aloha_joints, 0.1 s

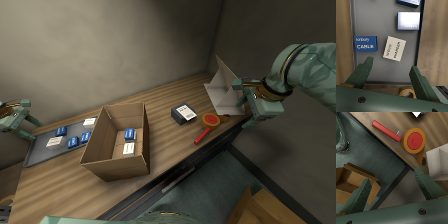R joints 73 55 -51 125 129 -138 24, 425 -254 282, 27 -1 -96, 96 0 27, 80. L joints 91 77 -103 54 135 -92 -68, 406 651 138, 6 -14 -99, -93 -36 -1, 68. Torso joints 398. Base. Head 3 45. Camera 127 5 578, 71 4 -71, 5 -100 0
[1.586, 1.335, -1.789, 0.934, 2.357, -1.602, -1.184, 0.62, 1.283, 0.954, -0.898, 2.187, 2.259, -2.404, 0.423, 0.73, 0.398, 0.000, 0.000, 0.000, 0.053, 0.786]

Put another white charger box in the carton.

[1.581, 1.336, -1.791, 0.941, 2.351, -1.589, -1.187, 0.62, 1.283, 0.953, -0.899, 2.186, 2.259, -2.404, 0.423, 0.73, 0.398, 0.000, 0.000, -0.001, 0.053, 0.786]
